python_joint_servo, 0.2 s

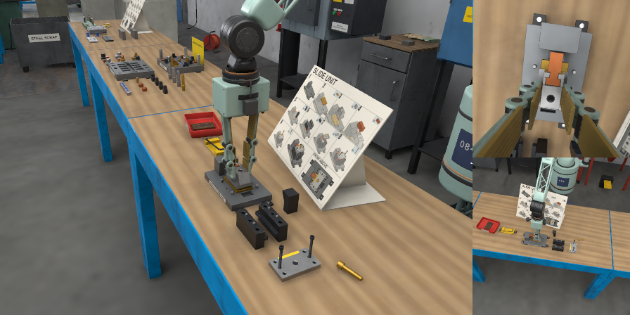R joints 9 52 85 1 42 80, 911 -145 78, 0 1 -100, -100 0 0, 32. Torso joints 165. Camera 1316 643 580, -40 -79 -47, -90 44 1
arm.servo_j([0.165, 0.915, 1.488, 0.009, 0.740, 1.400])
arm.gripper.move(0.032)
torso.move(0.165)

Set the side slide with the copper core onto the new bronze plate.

arm.servo_j([0.163, 0.911, 1.490, -0.001, 0.740, 1.414])
arm.gripper.move(0.000)
